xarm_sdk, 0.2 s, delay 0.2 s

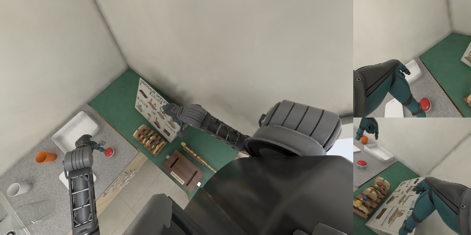R 343 -183 336, 0 0 -100, 100 0 0, 96, tips 15 -12 123, 21 106 124, 4 106 125, -13 107 122. L 566 171 300, 0 0 -100, -100 0 0, 72, tips 15 12 123, 15 -105 124, 6 -44 74, -10 -41 66. Base. Camera 193 -40 977, 20 -24 -95, -77 -64 0
right.set_servo_cartesian([343.2, -183.1, 336.5, 180.0, 0.0, 90.0])
right.set_gripper_position(850)
right.move_thumb(14.9, -12.0, 123.1)
right.move_index(21.1, 105.7, 124.2)
right.move_middle(3.9, 106.3, 125.3)
right.move_ring(-12.6, 106.7, 121.6)
left.set_servo_cartesian([566.3, 171.2, 299.7, 180.0, 0.0, -90.0])
left.set_gripper_position(636)
left.move_thumb(15.1, 12.3, 123.0)
left.move_index(15.1, -105.4, 123.7)
left.move_middle(6.3, -43.7, 74.2)
left.move_ring(-10.1, -40.5, 65.9)
base.move(0.0, 0.0, 0.0)

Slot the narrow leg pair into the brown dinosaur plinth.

left.set_servo_cartesian([541.1, 138.6, 290.2, 180.0, 0.0, -90.0])
left.set_gripper_position(430)
left.move_thumb(15.1, -3.4, 123.7)
left.move_index(15.1, -86.1, 125.1)
left.move_middle(6.3, -43.6, 74.7)
left.move_ring(-9.9, -40.4, 66.4)
base.move(-0.1, 0.0, 0.0)
